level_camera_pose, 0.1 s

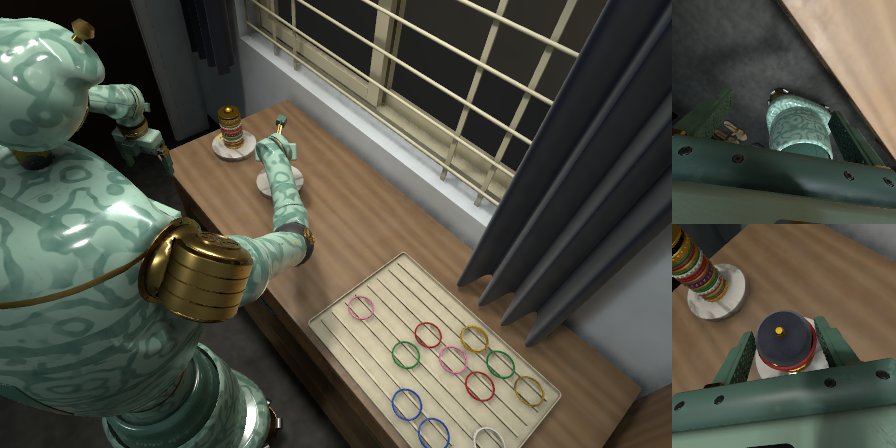R -133 842 936, -6 68 73, 100 0 8, 67. L -472 814 833, 0 100 1, 97 0 -26, 110. Base. Camera 980, 4 78 62, 100 -5 0
R467711484494568573600500508067 L382704458500600501597500474110 B500500500

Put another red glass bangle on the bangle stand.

R467716484494568573600500508064
